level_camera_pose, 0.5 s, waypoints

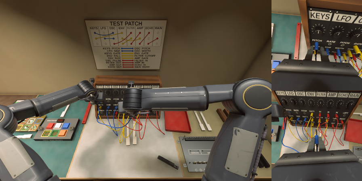R -27 487 393, -8 86 51, 99 0 17, 12. L -243 593 549, 0 89 46, 100 0 0, 24. Base. Head 0 42. Camera 747, 0 67 74, 100 0 0
R493622348492586551599500517012 L439648387500589546600500500024 B500500500 E500500

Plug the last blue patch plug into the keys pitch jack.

R477624369497590543600500507000 L427635367503587549600500493024 E499500
